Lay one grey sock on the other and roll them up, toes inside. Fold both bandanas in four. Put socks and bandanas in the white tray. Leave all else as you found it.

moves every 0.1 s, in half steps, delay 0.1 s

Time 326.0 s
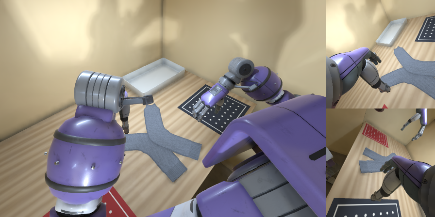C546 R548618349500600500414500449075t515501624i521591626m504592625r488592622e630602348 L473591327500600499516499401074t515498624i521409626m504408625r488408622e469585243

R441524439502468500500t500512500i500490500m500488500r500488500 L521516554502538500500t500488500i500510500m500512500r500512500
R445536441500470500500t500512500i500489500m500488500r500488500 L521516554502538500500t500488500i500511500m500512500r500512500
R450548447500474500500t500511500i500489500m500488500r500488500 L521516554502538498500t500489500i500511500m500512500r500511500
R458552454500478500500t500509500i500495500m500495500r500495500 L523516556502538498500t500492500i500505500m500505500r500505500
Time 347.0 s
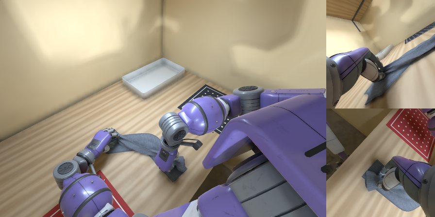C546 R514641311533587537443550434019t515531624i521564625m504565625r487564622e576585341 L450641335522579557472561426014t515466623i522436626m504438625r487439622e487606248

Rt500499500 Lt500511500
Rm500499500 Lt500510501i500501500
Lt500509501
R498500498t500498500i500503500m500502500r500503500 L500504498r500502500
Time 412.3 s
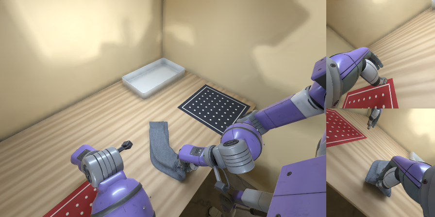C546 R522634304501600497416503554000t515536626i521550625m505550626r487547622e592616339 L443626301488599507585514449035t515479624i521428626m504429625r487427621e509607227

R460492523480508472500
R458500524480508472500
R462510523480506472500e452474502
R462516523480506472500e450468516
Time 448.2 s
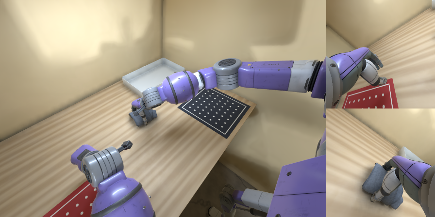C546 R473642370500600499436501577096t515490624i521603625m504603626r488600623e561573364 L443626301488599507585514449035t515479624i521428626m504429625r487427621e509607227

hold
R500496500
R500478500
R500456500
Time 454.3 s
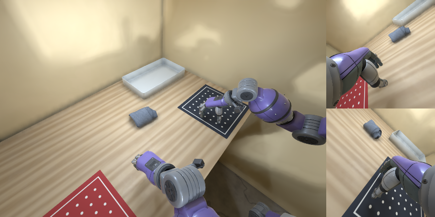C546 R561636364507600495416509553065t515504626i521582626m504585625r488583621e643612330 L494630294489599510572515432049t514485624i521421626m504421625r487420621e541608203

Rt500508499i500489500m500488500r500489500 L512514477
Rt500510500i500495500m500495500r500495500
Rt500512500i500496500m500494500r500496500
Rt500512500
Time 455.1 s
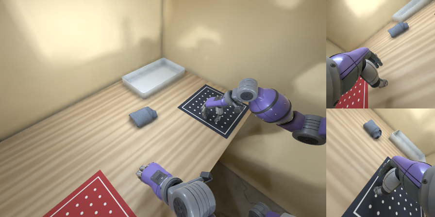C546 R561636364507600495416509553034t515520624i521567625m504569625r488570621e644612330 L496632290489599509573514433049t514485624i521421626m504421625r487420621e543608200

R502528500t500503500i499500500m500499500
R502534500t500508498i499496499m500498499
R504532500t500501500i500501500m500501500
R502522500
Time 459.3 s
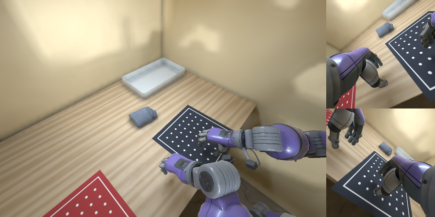C546 R554634324485598513421480558050t515515624i522580626m504579625r488580621e654619318 L522632298503600498574496433049t514485624i521421626m504421625r487420621e546616217

R599496533520506524500e643488495 L579502513493500491500
R597498533520506524500e641472494 L558504503506500505500
R595498533520508526500e637458490 L539502495519500518500
R595502533522508526500e632446484 L531502491522500524500
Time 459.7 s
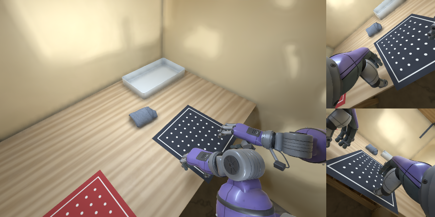C546 R575632332468591528430458557050t515514624i522580626m504579625r488580621e685613317 L537632300504600497574495433049t514485624i521421626m504421625r487420621e552618217

R592506532520506524500e618438480 L525504492518500520500
R555506519511504513500 L512502497509500509500
hold
R500504502 L498502500500500500500
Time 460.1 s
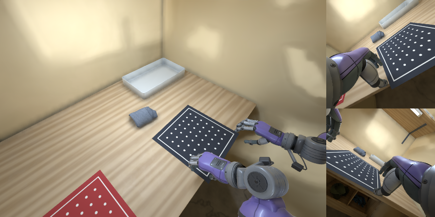C546 R590633337457582538439442554050t515514624i521580626m504579625r488580621e701605314 L541633299492599508574511433049t514485624i521421626m504421625r487420621e556617210

R500502500502500500500
hold
hold
hold
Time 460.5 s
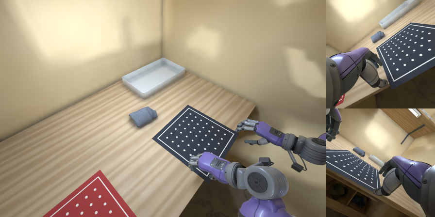C546 R590633337457581539439442554050t515514624i521580626m504579625r488580621e701605314 L541633299492599508574511433049t514485624i521421626m504421625r487420621e556617210

Le480492498
Le460486498
Le456484498
L500504504507500509500
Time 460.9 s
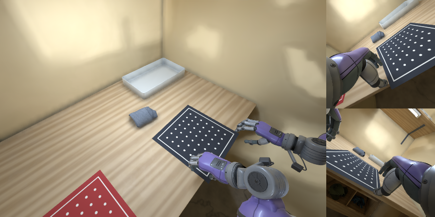C546 R590633337457581539439442554050t515514624i521580626m504579625r488580621e701605314 L541633299492599508574511433049t514485624i521421626m504421625r487420621e550615209

L501508508517500518500
R500500500 L503510506520502522500e513492465
L506510505520502524500e513490465
R504500502 L514510497522500524500
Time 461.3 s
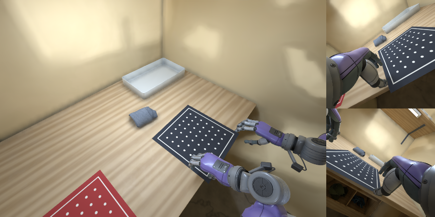C546 R590633337457581539439442554050t515514624i521580626m504579625r488580621e701605314 L540634301479596519571528435049t514485624i521421626m504421625r487420621e552613203

R512502505502502502500 L525508490522500524500
R519506508503502506500 L538504479522500524500
R521506508505502507500 L547500468522500524500
R519504508505500507500 L547498464520500522500e534480453
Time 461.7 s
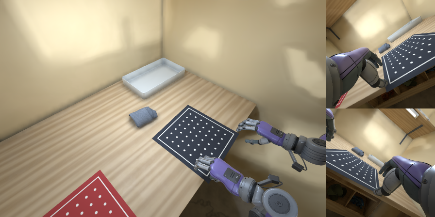C546 R593634338455579541441439553050t515514624i521580626m504579625r488580621e705602313 L546635299462586534563551442049t514485624i521421626m504421625r487420621e562610193

R517504508504500504500 L541498467518500520500
R512504505502500502500 L526498480513500513500
R504502502 L511498493
hold
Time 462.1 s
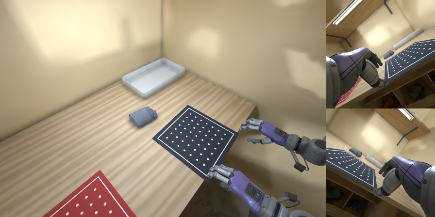C546 R596634340453577543443436552050t515514624i521580626m504579625r488580621e707600312 L553634293453577543556564448049t514485624i521421626m504421625r487420621e565608188

hold
hold
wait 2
L498500502
hold
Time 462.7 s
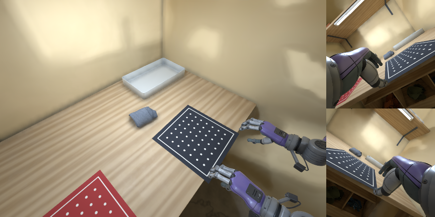C546 R596634340453577543443436552050t515514624i521580626m504579625r488580621e707600312 L553634293453577543557564448049t514485624i521421626m504421625r487420621e565608188

hold
R498524502 L500522502
R495546506502500502500 L497546506
R493556511e485518489 L495556510
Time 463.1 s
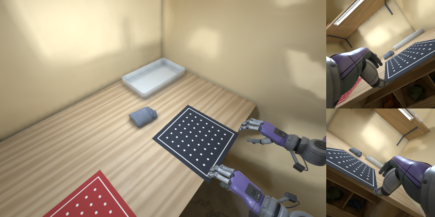C546 R595638340453577543443436552050t515514624i521580626m504579625r488580621e706602310 L553638294453577543557564448049t514485624i521421626m504421625r487420621e566609189

R491554513e480518494 L493552511
R486538517e480518500 L486538517
R480518520e479516506 L480518520
R478506522e477512510 L478506522
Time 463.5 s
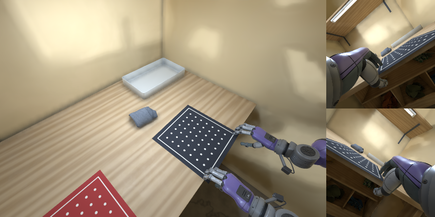C546 R593647343452576544444435551050t515514624i521580626m504579625r488580621e701606310 L551647297452577543556564448049t514485624i521421626m504421625r487420621e565611193

R478500520t500504500i500497500m500497500r500497500e479510510 L478502520t501496500i500503500m500503500r500503500
R485498515t500506500i500495500m500495500r500495500e485508507 L485500513t501493500i500505500m500505500r500505500
R493496507i500494500m500495500e493504505 L491496507i500506500m500505500
R498494502t500504500i500494500m500495500r500495500e498500504 L498494502t500496500i500506500m500505500r500505500
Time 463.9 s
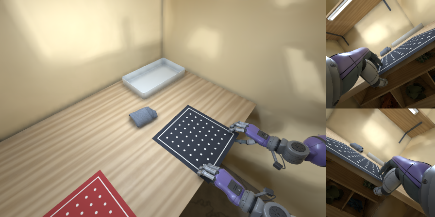C546 R588647347452576543443435551042t515519624i521576626m504576625r488576621e699607312 L547648301453577543557564448041t515481624i521425626m504425625r487424621e563612195

R502494498t500504500i500494500m500495500r500495500e502498500 L502494498t500496500i500506500m500505500r500505500
R504494496i500493500m500495500r500495500e504496500 L504494496i500506500m500505500r500504500
R504496496t500504500i500493500m500495500r500496500 L504496496t500496500i500507500m500505500r500504500
R502496498t500504500i500493500m500495500r500496500 L504496496t500496500i500507500m500505500r500504500
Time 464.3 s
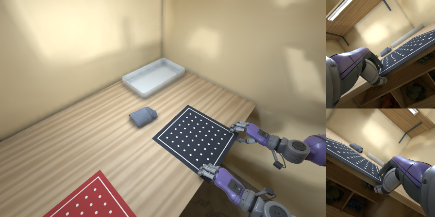C546 R589646347452576543444435551031t515523624i521568626m504569625r488570621e699607312 L547646300453577543557564448030t515476624i521433626m504431625r487429621e563612194

R502496498t500504500i500493500m500495500r500496500 L502494496t500496500i500507500m500505500r500504500
R504494496t500504500i500493500m500495500r500496500 L502494498t500496500i500507500m500505500r500504500
R504494496t500505500i500493500m500495500r500496500 L502494498t499496500i500507500m500505500r500504500
R502494498t500505500i500493499m500495500r500496500 L504494496t499496500i500507500m500506500r500504500
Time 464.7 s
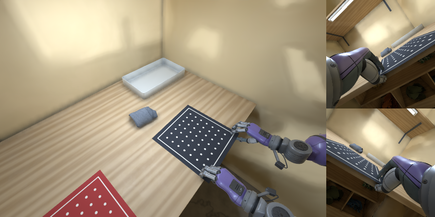C546 R590645346452576544443435551018t515528624i521559626m504563626r488565621e700606312 L548645300453577543557564448017t516472624i521441626m504437626r487435621e564612194

R502496498t500505500i499493499m500495500r500496500 L502496496t500495500i500507499m500506500r500504500
R502496496t500505500m500494500r500496500 L502496498t500495500m500506500r500504500
R502494496t500505500i500497500m500494500r500496500 L502494498t500495500m500506500r500504500
R504494496t500505500m500494500r500496500 L504494496t500495500i500504499m500506499r500504500
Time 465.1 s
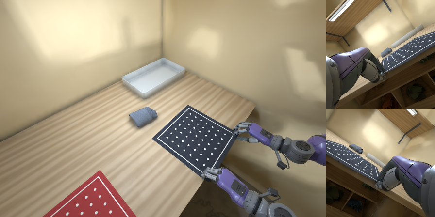C546 R590644345452576543443435551005t515534625i521551625m504556626r488560621e701606312 L548644299453577543557564448004t515466624i521449625m504445626r487440621e564611193

R504494498t500505500m500495500r500496500 L504494496t500495500m500506499r500505500
R502494498t499505500i500496499m500494500r500495500 L502496496t500494500i500504499m500505500r500505500
R502496498t499506500m500495500r500495500 L502496498t500493499m500504500r500505500
R502498498t500507499m500496499r500495500 Lt500492499r500505500
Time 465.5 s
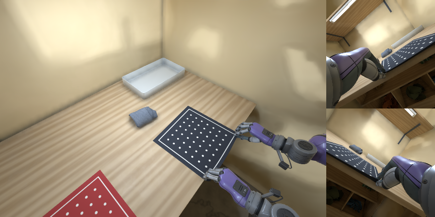C546 R591643345452576543444435551000t515538625i522551626m504550627r488555622e702605312 L549643298453577543557564448000t515464626i522450625m504451626r487446621e564611192

Rt500507498r500493500 Lt500491497m500502498r500507500
Rt500511496i499494497m501495497 Lt501486496i499506498m500504498
Rt501516495i499491497m501494497 Lt502483494i498508497m500505497
Rt501516494
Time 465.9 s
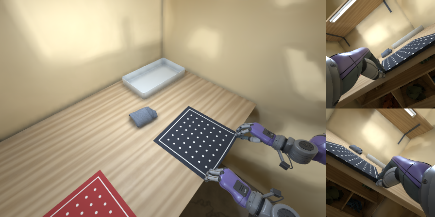C546 R591643345452576543444435551000t516538625i522550626m504549626r488547622e702605312 L549643298453577543557564448000t515462625i522450626m504451626r487453622e564611192

hold
Li499509497
hold
R498496502500502500500 L498496500
R485474513493502493500 L485474511495500493500
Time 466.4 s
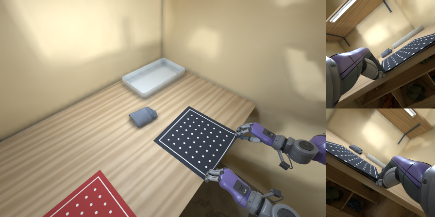C546 R591643345452576543444435551000t516539625i522550626m504548626r488547622e702605312 L549643298453577543557564448000t514462625i521450626m504451626r487453621e564611192

R469450527485500485500 L470450523485500485500e476508522
R458438538480500478500 L459438534480500478500e464516545
R446432545478500476500 L448432544478500476500e456524570
R440440547476498476500 L443438549478500476500e448526592
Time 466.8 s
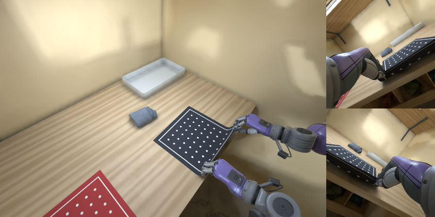C546 R584632351462586535437449559000t516539625i522550626m504548626r488547621e691605327 L542632304462586534564551442000t514462625i521450626m504451626r487453621e557614202

R433448554476498476500 L437446555478502476500e440520609
R429464558478500476500 L435464556478502478500e442510611
R424474562478500476500 L431476558478500478500e444498609
R422486563478500478500 L426488562478500476500e449486604
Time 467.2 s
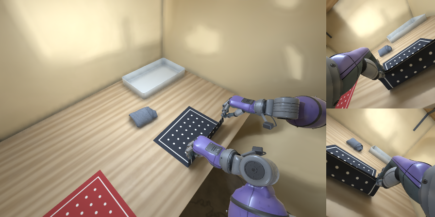C546 R570622363479596520430472565000t516539625i522550626m504548626r488547621e667602343 L529622315478596519571529435000t514462625i521450626m504451626r487453621e544617226

R420498565478500478500 L426500564480500476500e453478596
R424516564478500478500 L428516560480500476500
R428530562480500478500 L431530556480500476500
R437538553482500480500 L441540551482500478500
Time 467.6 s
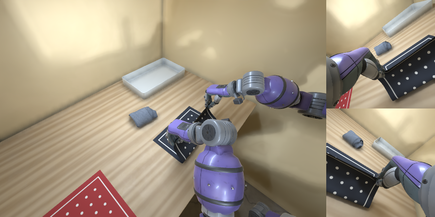C546 R553624376497600502427496568000t516539625i522550626m504548626r488547621e642594350 L513623328497600503574504433000t514461625i521449626m504451626r487453621e535611246

R450544542483500482500 L452544540483500482500
R459546536485500485500 L459546533483500484500
R467546531487502485500t500515495 L465546527485500485500
R471546528487502485500 L472546524487500487500
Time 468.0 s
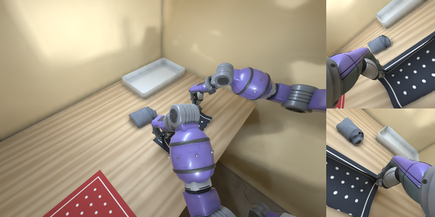C546 R543633384511599489427516567000t516539625i522550626m504548626r488547621e624587349 L503633336512599489573484433000t514461625i521450626m504451626r487453621e532606257

R474542522489500489500 L476542520489500489500
R487526513495500493500 L487526511495500493500
L496508504t502486495r500499500
Rt499509497i498497499m500501499r499505501 Lt502492497i500503499m500499499r500495501
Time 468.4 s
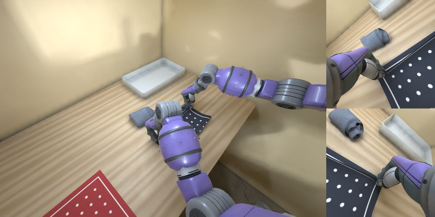C546 R538639388519597482429526565000t516539625i522550626m504548626r488547621e613580346 L499640339519597483571474434000t514461625i521450626m504451626r487453621e532603262

Rt499497498i499510501m500512500r499513501 Lt501503499i500492500m500490500r499486501
Rt499489499i499514500m500515500r500517500 Lt501511500i500486501m501486500r500485501
Rt499487500i500516500m500512500r501511499 Lt501513500i500484500m501487499r501490499
Ri500510498m500509500r501508499 Li500490499m500491500r501492499
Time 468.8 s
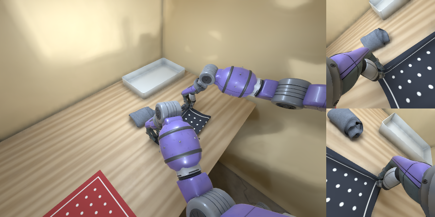C546 R539640388519597483429526565012t515533624i521559627m504560626r487561622e613581346 L499639339519597483571475434012t515467624i521440626m504440625r487439622e532603262

Rt500497500r500504500 Lt500503500i500496499
hold
R500502500
hold
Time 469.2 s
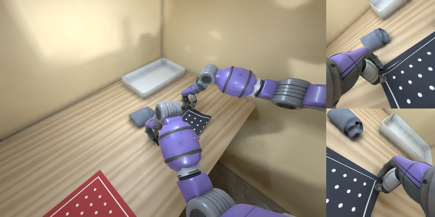C546 R539640388519597483429525565024t515528624i521567625m504567626r487566622e613581346 L499639339519597483571475434024t515473625i521434625m504433625r488433621e532603262

R498500500t500497500i500502500m500502499r500503500 L498500502t500502500i500498500m500498500r500498500
R492492505502500502500t500496500i500503500m500503499r500504500 L491492507502500502500t500504500i500496500m500496500r500496500
R487482513505500507500i500503500m500503500 L487484511506500505500
R487474513509500509500r500502500 L487476511507500509500
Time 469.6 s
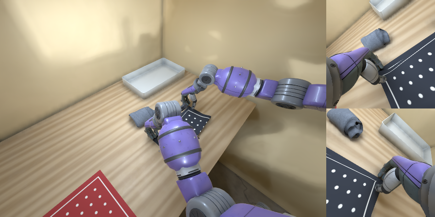C546 R538639389518597484429524566030t515525624i521569625m504569625r487570622e613580346 L498638340518597484571476434029t515475625i521431625m504431625r487430621e531603263

R489468509511500511500 L489468509511500513500
R493464505513500515500 L493462505515500515500
R502466502515500517500t500497500i500503500m500503500r500503500 L500466500515502515500t500499500i500501500m500501500r500501500
R530480505517500518500t500491500i500508500m500509500r500508500e575536519 L508480495509514509500
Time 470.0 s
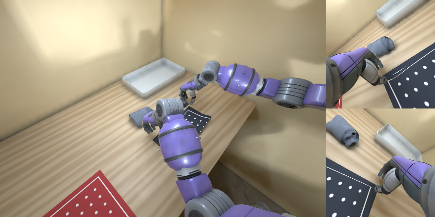C546 R535632391508599493427511567032t515524624i521570625m504570625r487571622e620584348 L496631342508599493573490432032t515476625i521430625m504430625r487429621e531604259

R558498507518500520500t500491500i500508500r500508500e603546517 L517498489502530502500
R581510511520500522500 L519506486500536500500
R589510512520500524500 L522506484500538500500
R582508509520500524500 L522506484498538500500
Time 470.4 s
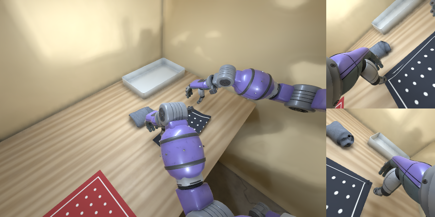C546 R548631393492599508427489567049t515515624i521579625m504579625r487579622e645594350 L499630340504600495557494418030t515475625i521431625m504430625r488430621e529605253

R568508508516500520500 L521508486498536500500
R540504506509500511500 L521508486500536500500
L520508484500538498500
L520506484500538498500
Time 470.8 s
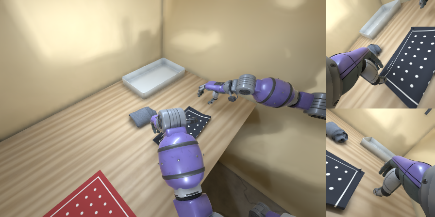C546 R560632395480596518429474565050t515514624i521579625m504579625r487579622e658598348 L504632336501600493531493405030t515475625i521431625m504430625r488430621e527604247

L519506486498536500500
L521506486498536500500
L521506486500538500500
L522506484500536498500
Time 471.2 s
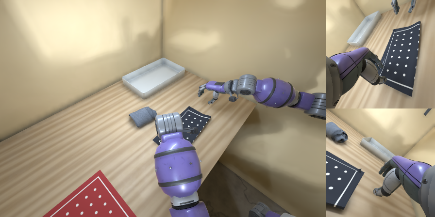C546 R559632395481597517429474566050t515514624i521579625m504579625r487579622e658598348 L508633333499600492504492400030t515475625i521431625m504430625r487430621e525603244

L520506484498536498500
L521506486498538500500
L519506488500534500500
L511504491500520500500
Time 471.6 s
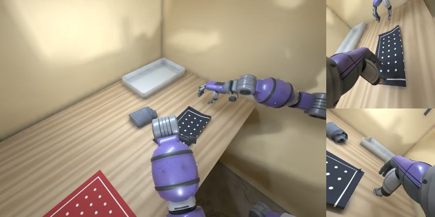C546 R559632395481597517429474566050t515514624i521579625m504579625r487579622e658598348 L513635330497600492475492403030t515475625i521431625m504430625r487430621e523602242

hold
hold
hold
L500508500
L496522500500500498500
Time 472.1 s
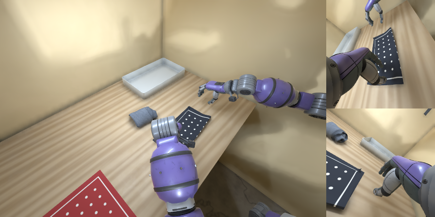C546 R559632395481597517429474566050t515514624i521579625m504579625r487579622e658598348 L514635329497600492470492405030t515475625i521431625m504430625r487430621e523602241

L492534501498502498500
L490536501
L492528501
L498516500
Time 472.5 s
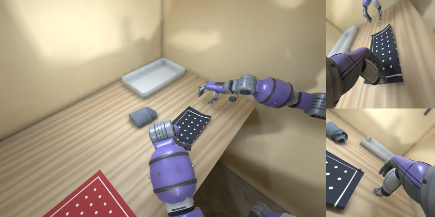C546 R559632395481597517429474566050t515514624i521579625m504579625r487579622e658598348 L512642329498600491469491405030t515475625i521431625m504430625r487430621e524603242

L500506500
hold
L507506489500492500500
L522504474498480500500i500499501
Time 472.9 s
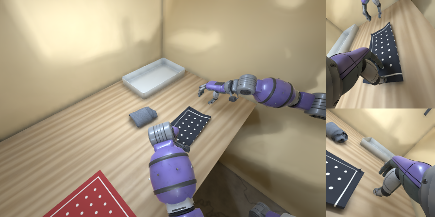C546 R559632395481597517429474566050t515514624i521579625m504579625r487579622e658598348 L512643329498600492470492405029t515475625i521431625m504431625r487430621e525604241

R500500500 L536504461498470500500
L542504458498466500500
L546504460498464500500
L550502462498464500500
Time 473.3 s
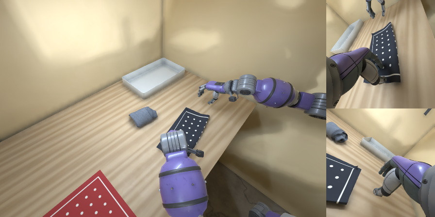C546 R559632395481597517429474566050t515514624i521579625m504579625r487579622e658598348 L520643322500600492492492401030t515475625i521431626m504431625r487430621e530608230

L551502466498466500500
L553502473498464500500
L556502479498464500500
L558502483498464500500
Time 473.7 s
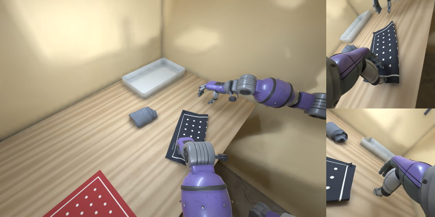C546 R559632395481597517429474566050t515514624i521579625m504579625r487579622e658598348 L531643315502600492519492402030t515475625i521431626m504431625r487430621e539613224

L559502487498464500500
L561502493498464500500
L560502499500464500500i501499500
L560502505500464500500
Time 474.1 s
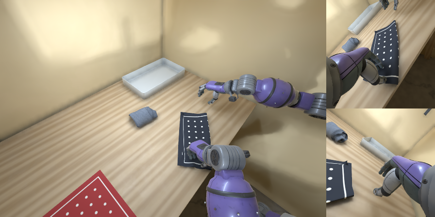C546 R559632395481597517429474566050t515514624i521579625m504579625r487579622e658598348 L544643313504600492544491411030t515475625i521431626m504431625r487430621e552619225

L559502511498464500500
L559502517498464500500
L556502521498464500500
L552502525500464500500
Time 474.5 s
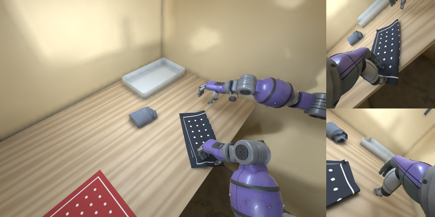C546 R559632395481597517429474566050t515514624i521579625m504579625r487579622e658598348 L556643316506600494566491426030t515475625i522431625m504431625r487430621e566623234

L549502530500464500500
L549502536498464500500
L544502542498464500500i499500500
L540502544500464500500
